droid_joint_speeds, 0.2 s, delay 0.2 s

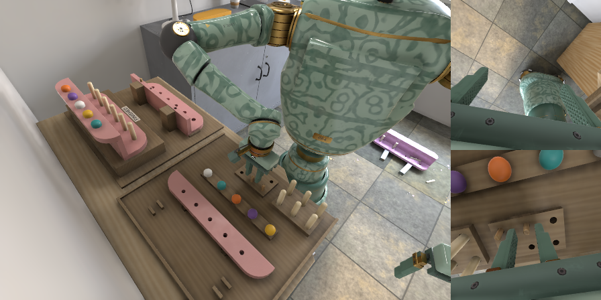R joints 100 39 -121 124 97 -76 130, 354 -161 54, 0 0 -100, -36 -93 0, 28. L joints 76 49 -75 95 114 -111 80, 498 278 111, 0 0 -100, 0 -100 0, 110. Torso joints 368. Base. Camera 797 -83 638, -63 -25 -74, -42 91 5

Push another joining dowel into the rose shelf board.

[-0.01, -0.02, 0.00, -0.02, -0.01, 0.01, 0.00, 0.75, 0.00, 0.00, 0.00, 0.00, 0.00, 0.00, 0.00, 0.00, 0.000, 0.000, 0.000, 0.00]
